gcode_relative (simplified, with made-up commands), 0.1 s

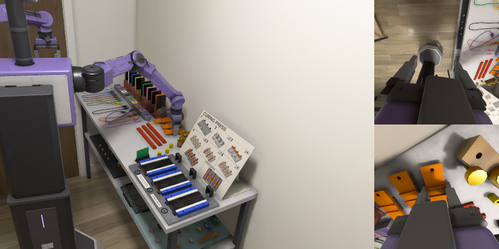R 286 -705 6, 0 0 -100, -100 3 0, 43. L 515 -46 374, 0 0 -100, 0 -100 0, 94. Base. Camera -1219 -197 923, 82 -32 -48, -32 -94 9

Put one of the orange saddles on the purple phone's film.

T1 G91 G1 X0.2 Y-0.3 Z11.8 A0.0 B0.0 C0.0 S33.4
